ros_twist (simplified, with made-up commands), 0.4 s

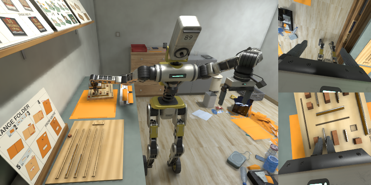R -317 -644 892, -50 -5 -87, -10 100 0, 15. L 464 155 1226, 0 0 -100, 0 -100 0, 110. Base. Camera 1030 -352 1603, -87 9 -48, 9 100 2

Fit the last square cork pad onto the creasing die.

right_twist: {linear: {x: 0.187, y: -0.035, z: 0.069}, angular: {x: -0.02, y: 0.05, z: 0.92}}
right_gripper: {position: 0.015}
left_twist: {linear: {x: 0.000, y: 0.000, z: 0.000}, angular: {x: 0.00, y: 0.00, z: 0.00}}
left_gripper: {position: 0.110}
cmd_vel: {linear: {x: 0.000, y: 0.000}, angular: {z: 0.000}}
